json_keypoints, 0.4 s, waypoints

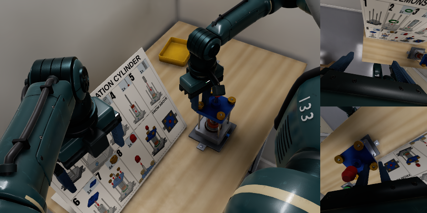R 392 -91 150, 1 0 -100, 26 97 0, 28. L 384 262 316, 0 0 -100, 0 -100 0, 110. Base. Camera 88 381 794, 46 -47 -76, -76 -64 -6
{"right": {"points": [391.7, -90.8, 269.8, 386.3, -114.3, 149.8, 398.5, -68.1, 149.8]}, "left": {"points": [384.3, 262.2, 436.1, 384.4, 197.2, 316.1, 384.3, 327.2, 316.1]}, "base": [0.0, 0.0, 0.000]}

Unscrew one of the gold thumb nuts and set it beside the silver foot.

{"right": {"points": [391.6, -91.2, 269.9, 369.7, -99.7, 149.9, 414.2, -82.4, 150.0]}, "left": {"points": [384.4, 262.2, 435.9, 384.5, 197.2, 315.9, 384.4, 327.2, 315.9]}, "base": [0.1, 0.0, 0.000]}
